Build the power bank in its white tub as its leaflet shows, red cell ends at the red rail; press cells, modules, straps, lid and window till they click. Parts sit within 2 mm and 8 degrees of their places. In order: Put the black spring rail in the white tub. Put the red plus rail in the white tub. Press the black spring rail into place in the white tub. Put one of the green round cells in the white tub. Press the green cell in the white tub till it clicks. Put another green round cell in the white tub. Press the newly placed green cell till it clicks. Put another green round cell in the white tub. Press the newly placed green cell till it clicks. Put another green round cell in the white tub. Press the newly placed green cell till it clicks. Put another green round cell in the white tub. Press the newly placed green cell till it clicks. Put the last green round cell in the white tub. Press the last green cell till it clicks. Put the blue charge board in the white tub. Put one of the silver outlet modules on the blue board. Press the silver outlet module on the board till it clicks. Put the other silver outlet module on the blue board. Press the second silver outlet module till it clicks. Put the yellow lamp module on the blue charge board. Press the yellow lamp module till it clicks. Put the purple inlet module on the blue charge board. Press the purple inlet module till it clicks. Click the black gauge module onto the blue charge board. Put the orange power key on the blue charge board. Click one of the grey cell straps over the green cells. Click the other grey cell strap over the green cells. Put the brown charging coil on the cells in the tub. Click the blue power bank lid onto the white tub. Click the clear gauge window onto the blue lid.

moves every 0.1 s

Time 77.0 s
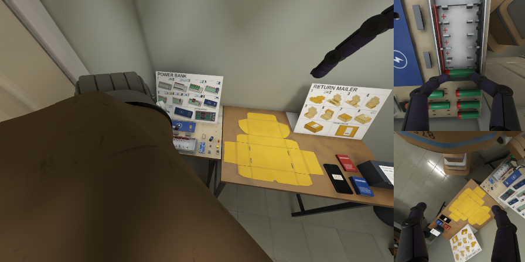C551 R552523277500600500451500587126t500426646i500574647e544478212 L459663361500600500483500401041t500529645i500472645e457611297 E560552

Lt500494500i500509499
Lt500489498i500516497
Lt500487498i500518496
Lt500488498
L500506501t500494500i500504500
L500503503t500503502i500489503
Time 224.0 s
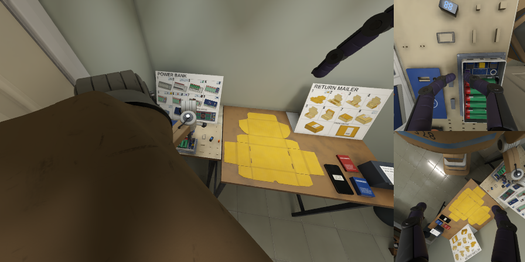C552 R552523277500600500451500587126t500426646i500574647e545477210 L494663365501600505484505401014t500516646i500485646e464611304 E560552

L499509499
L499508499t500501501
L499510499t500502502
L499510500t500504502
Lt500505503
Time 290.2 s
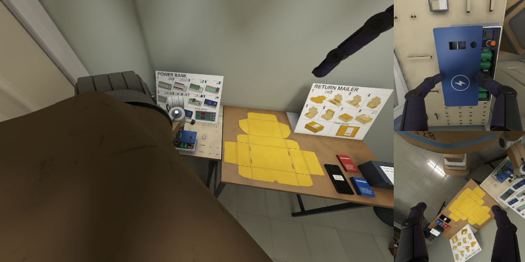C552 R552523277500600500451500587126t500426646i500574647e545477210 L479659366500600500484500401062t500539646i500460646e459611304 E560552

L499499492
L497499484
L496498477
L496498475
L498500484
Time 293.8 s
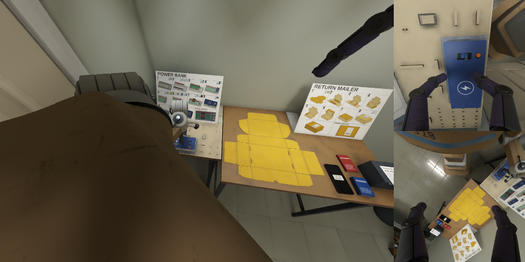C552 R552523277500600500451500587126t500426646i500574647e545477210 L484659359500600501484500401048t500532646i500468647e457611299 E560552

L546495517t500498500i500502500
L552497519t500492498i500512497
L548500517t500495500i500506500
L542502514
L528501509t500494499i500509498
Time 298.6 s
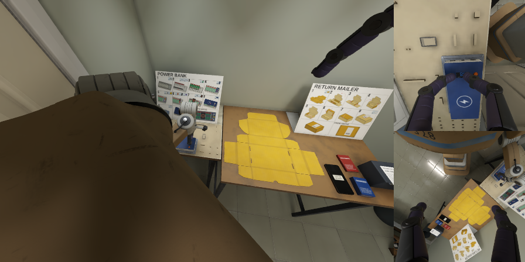C552 R552523277500600500451500587126t500426646i500574647e545477210 L494659356500600500483500401014t500515646i500485646e459611301 E560552

hold
hold
hold
hold
hold
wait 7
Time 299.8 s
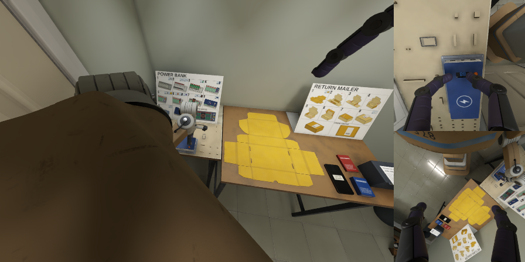C552 R552523277500600500451500587126t500426646i500574647e545477210 L494659356500600500483500401026t500521646i500479646e459611301 E560552

L504497502
L511496507
L521496514
L529496520
L532498522
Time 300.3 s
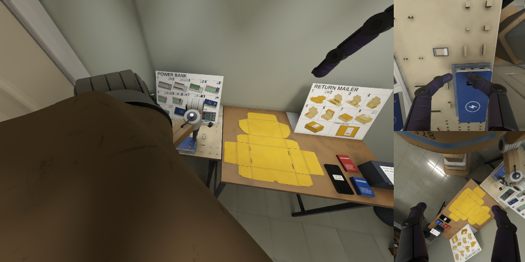C552 R552523277500600500451500587126t500426646i500574647e545477210 L501659361500600500483500401026t500521646i500479646e466610309 E560552

L532500521
L523500515
L513500508
L506499503
hold
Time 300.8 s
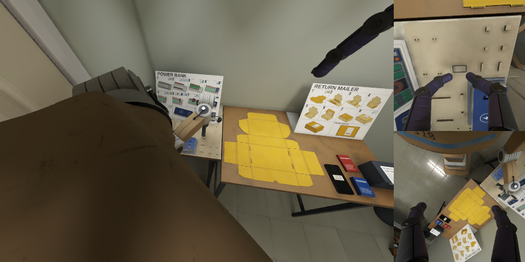C552 R551523277500600500451500587126t500426646i500574647e544477210 L513659369499600500484500401026t500521646i500479646e475608315 E560552

hold
hold
hold
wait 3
L499501498
L499505499
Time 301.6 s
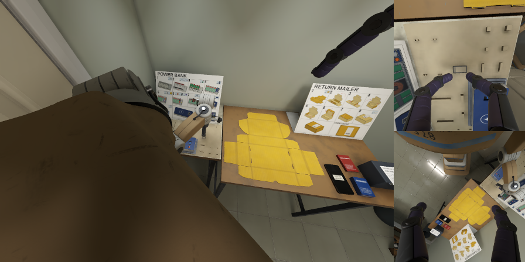C552 R551523277500600500451500587126t500426646i500574647e544477210 L513660370500600500483500401026t500521646i500479646e476608315 E560552

L500510499500501500500
L500512499
L499513499
L499511499
L500505498
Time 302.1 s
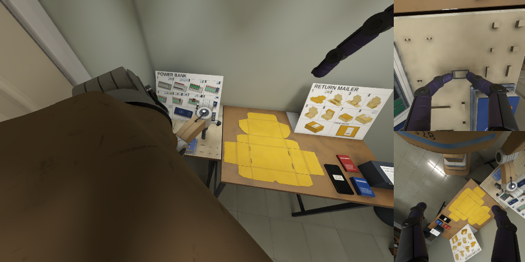C552 R551523277500600500451500587126t500426646i500574647e544477210 L513667370500600500483500402025t500521646i500479646e478609313 E560552

L500500498
hold
Lt500495500i500504500
hold
Lt500495500i500499500
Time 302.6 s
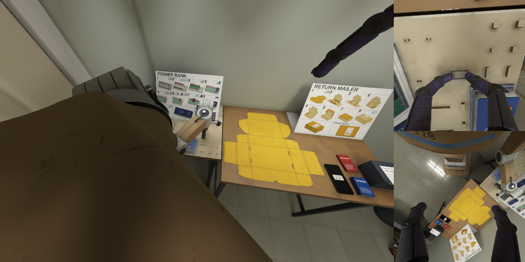C552 R551523277500600500451500587126t500426646i500574647e544477210 L513667370500600500483500402021t500518646i500480647e478609313 E560552

Lt500498499i500504499
Lt500497499i500505499
Lt500498499
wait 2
L499496499
L499491499
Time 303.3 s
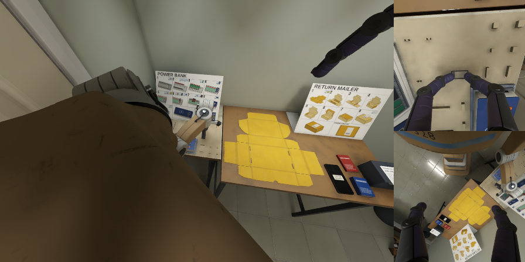C552 R551523277500600500451500587126t500426646i500574647e544477210 L513667370500600500483500402018t500517646i500482646e478609313 E560552

L500483498
L497478496
L481480485
L464487473
L458494469500499500500
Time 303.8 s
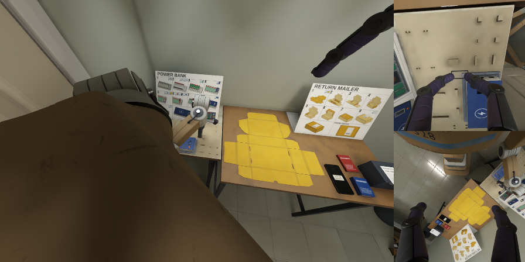C552 R551523277500600500451500587126t500426646i500574647e544477210 L505658364500600501483501402018t500517646i500482647e468610310 E560552

L460500470
L472502478
L484502487
L492501493
L497499497
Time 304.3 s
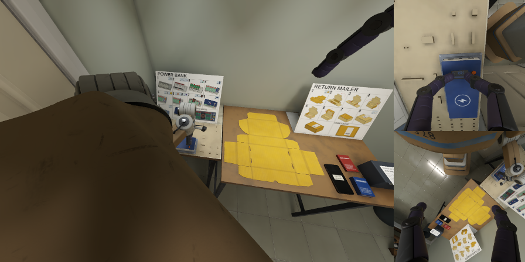C552 R552523277500600500451500587126t500426646i500574647e545477211 L492659355500600500483500401019t500517646i500482647e458611299 E560552

hold
hold
hold
hold
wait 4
L500499498
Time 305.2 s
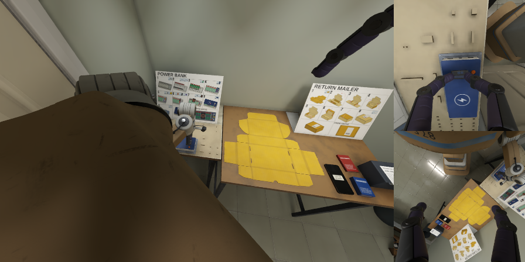C552 R552523277500600500451500587126t500426646i500574647e545477210 L492659355500600500483500401019t500517646i500482647e458611299 E560552

L500500498
L499502498
L499503499
L500504499
L500505499
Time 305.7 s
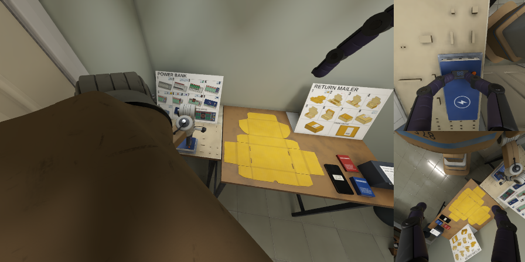C552 R552523277500600500451500587126t500426646i500574647e545477211 L492661355500600500484500401019t500518646i500482646e458611298 E560552

L500507498
L500509498
hold
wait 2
L499506499t500498500i500503500
L499503498t500501501i500501501
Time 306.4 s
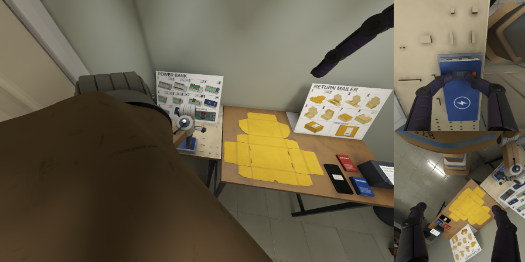C551 R552523277500600500451500587126t500426646i500574647e545478212 L492661355500600500483500401019t500517645i500482646e459611299 E560552

L500500498t500503501i500498501
L500497498t500504501i500497501
L499494498t500505501i500496501
L499491498
Lt500501500i500499500
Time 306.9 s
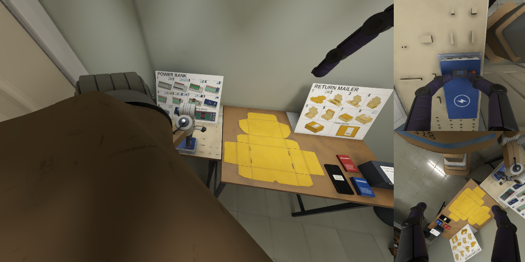C552 R552523277500600500451500587126t500426646i500574647e545477210 L492659354500600500483500401027t500522646i500479647e458611299 E560552

L500496498
hold
hold
hold
hold
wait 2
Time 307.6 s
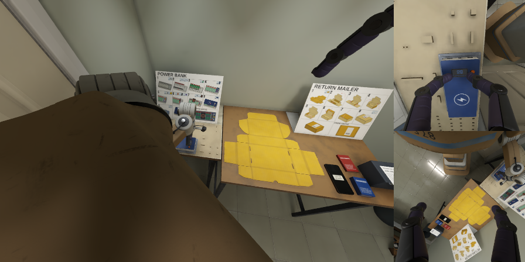C552 R552523277500600500451500587126t500426646i500574647e545477210 L492659354500600500483500401027t500522646i500479647e457611299 E560552

L499493499t500512500i500488500
L499485499502499500500t500517500i500483500
L497475498509499499500
L495469496515500497500t500506500
L496474495513501497500e471492495
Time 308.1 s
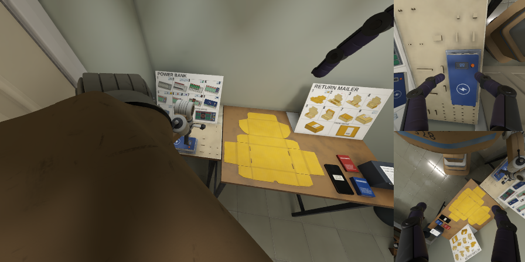C552 R552523277500600500451500587126t500426646i500574647e545477210 L491648354502599515484515402059t500538646i500463647e449609298 E560552

L498481496509500498500e478493500
L499490498505500499500
hold
hold
hold
